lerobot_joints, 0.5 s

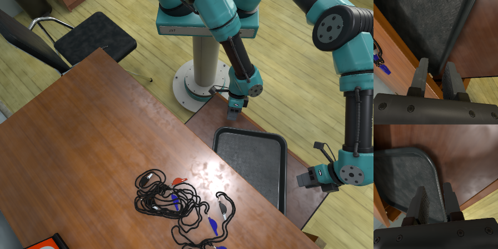R joints -34 68 94 95 -35 -157, 554 141 83, 49 -6 -87, -86 7 -50, 26. L joints 15 66 45 16 61 -23, 810 392 140, 21 -51 -84, 3 86 -51, 26. Camera 900 29 907, -33 -9 -94, -10 99 -6
{"right_j1.pos": -33.9, "right_j2.pos": 67.5, "right_j3.pos": 94.2, "right_j4.pos": 94.5, "right_j5.pos": -34.6, "right_j6.pos": -156.6, "right_grip.pos": 28, "left_j1.pos": 15.5, "left_j2.pos": 65.6, "left_j3.pos": 45.0, "left_j4.pos": 15.8, "left_j5.pos": 61.1, "left_j6.pos": -22.9, "left_grip.pos": 28}

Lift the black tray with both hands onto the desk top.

{"right_j1.pos": -33.3, "right_j2.pos": 70.1, "right_j3.pos": 92.5, "right_j4.pos": 92.5, "right_j5.pos": -34.1, "right_j6.pos": -155.1, "right_grip.pos": 28, "left_j1.pos": 16.3, "left_j2.pos": 80.4, "left_j3.pos": 18.5, "left_j4.pos": 14.4, "left_j5.pos": 72.0, "left_j6.pos": -22.1, "left_grip.pos": 28}
